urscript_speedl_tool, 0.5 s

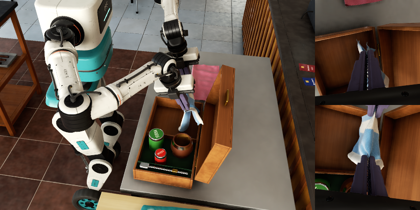R 107 805 832, 33 91 24, 94 -29 -20, 3. L 129 803 936, 29 96 -6, 93 -29 -20, 3. Base. Camera 973, 0 69 72, 100 0 0

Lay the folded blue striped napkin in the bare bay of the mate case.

speedl(in_tool([-0.040, -0.116, 0.116, -0.17, -0.01, -0.06]), a=5) # right
rq_move(244) # right
speedl(in_tool([-0.003, -0.117, 0.124, -0.16, 0.01, 0.00]), a=5) # left
rq_move(243) # left
set_base([0.000, 0.000, 0.000])
